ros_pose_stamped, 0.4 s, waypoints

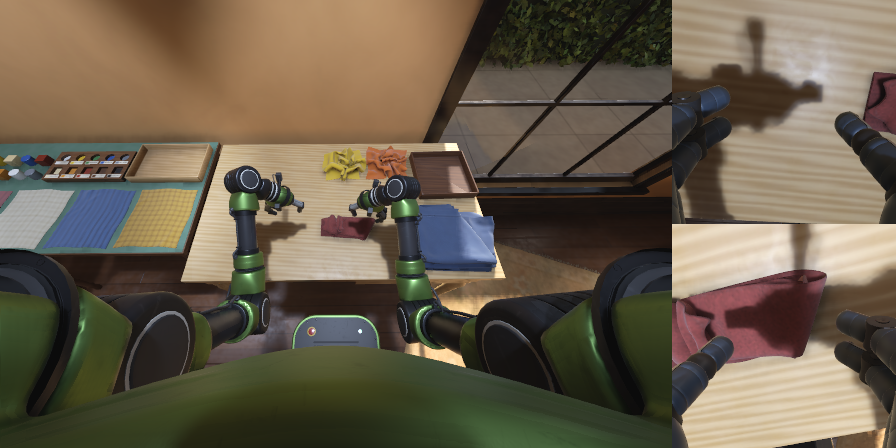R 513 -114 905, 13 0 -99, -18 -98 -2, 69, tips 0 -44 146, 12 43 147, -12 43 147. L 523 177 931, 20 0 -98, -1 -100 0, 71, tips 0 44 146, 12 -44 147, -12 -44 147. Base. Head 0 62. Camera 98 0 1625, 47 0 -88, 0 -100 0
right_pose: {position: {x: 0.5134, y: -0.1138, z: 0.9046}, orientation: {x: -0.994, y: 0.090, z: -0.066, w: 0.006}}
right_gripper: {position: 0.0694}
right_thumb: {thumb_x: 0.0000, thumb_y: -0.0439, thumb_z: 0.1457}
right_index: {index_x: 0.0115, index_y: 0.0427, index_z: 0.1467}
right_middle: {middle_x: -0.0115, middle_y: 0.0425, middle_z: 0.1466}
left_pose: {position: {x: 0.5231, y: 0.1772, z: 0.9314}, orientation: {x: -0.995, y: 0.003, z: -0.103, w: 0.000}}
left_gripper: {position: 0.0713}
left_thumb: {thumb_x: 0.0000, thumb_y: 0.0443, thumb_z: 0.1460}
left_index: {index_x: 0.0115, index_y: -0.0441, index_z: 0.1470}
left_middle: {middle_x: -0.0115, middle_y: -0.0440, middle_z: 0.1470}
base: {forward: 0.0000, left: 0.0000, turn_left: 0.000}
head: {pan: -0.002, tilt: 1.082}

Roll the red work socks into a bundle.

right_pose: {position: {x: 0.5134, y: -0.1284, z: 0.8610}, orientation: {x: -0.988, y: 0.148, z: -0.026, w: 0.043}}
right_gripper: {position: 0.0525}
right_thumb: {thumb_x: 0.0000, thumb_y: -0.0349, thumb_z: 0.1452}
right_index: {index_x: 0.0115, index_y: 0.0348, index_z: 0.1467}
right_middle: {middle_x: -0.0115, middle_y: 0.0346, middle_z: 0.1466}
left_pose: {position: {x: 0.5230, y: 0.1769, z: 0.9315}, orientation: {x: -0.995, y: 0.003, z: -0.103, w: 0.001}}
left_gripper: {position: 0.0718}
left_thumb: {thumb_x: 0.0000, thumb_y: 0.0446, thumb_z: 0.1460}
left_index: {index_x: 0.0115, index_y: -0.0444, index_z: 0.1470}
left_middle: {middle_x: -0.0115, middle_y: -0.0443, middle_z: 0.1470}
base: {forward: -0.0001, left: -0.0001, turn_left: 0.000}
